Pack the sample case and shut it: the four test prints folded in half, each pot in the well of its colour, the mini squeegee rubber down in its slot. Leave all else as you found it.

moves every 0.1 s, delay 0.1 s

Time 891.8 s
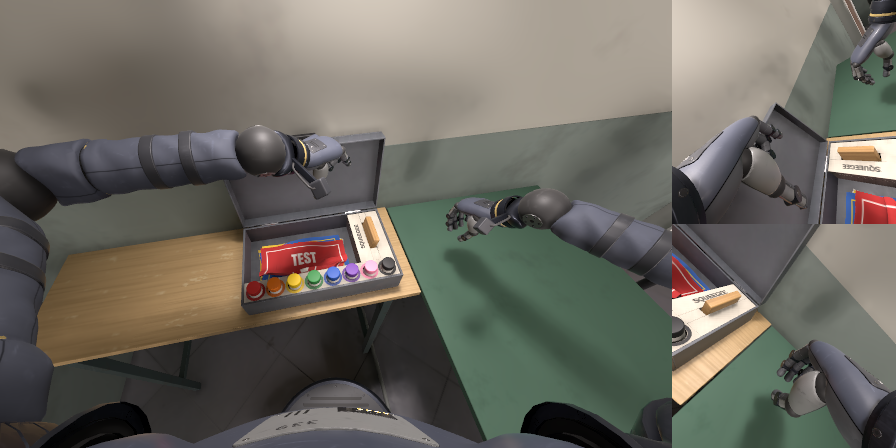C552 R581631348500600500464500593020t515529624i521565625m504564625r487565621l472566609e635565261 L500594360512594531431530434064t515508624i515402626m506457574r490460566l478461560e400552306 E500552

L489489509509508511500
L489490510509508511500
L490490510509509511500
L490490511509509511500
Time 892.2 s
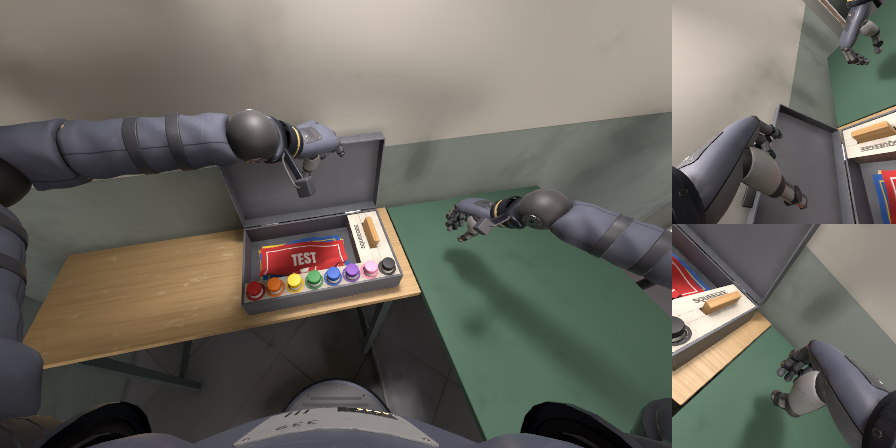C552 R581631348500600500464500593020t515529624i521565625m504564625r487565621l472566609e636565261 L494589365500589545418525449064t515508624i515401626m506457574r490460566l478461560e398543305 E500552

L489491511509508511500
L489490511509508511500
L489490510509508512500
L489490511509508512500
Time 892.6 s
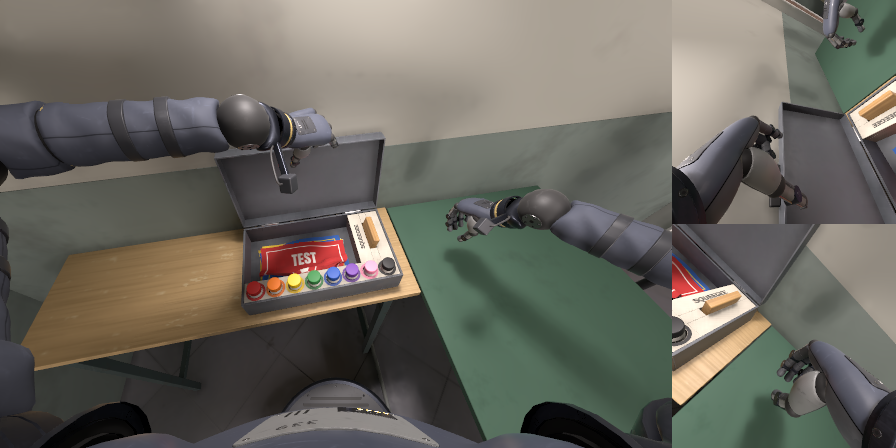C552 R581631348500600500464500593020t515529624i521565625m504564625r487565621l472566609e636565261 L490585370492583556410518461064t515508624i515401626m506457574r490460566l478461560e398539304 E500552

L489491511509508511500
L489491511509508510500
L490492509508507509500
L491493508506506508500
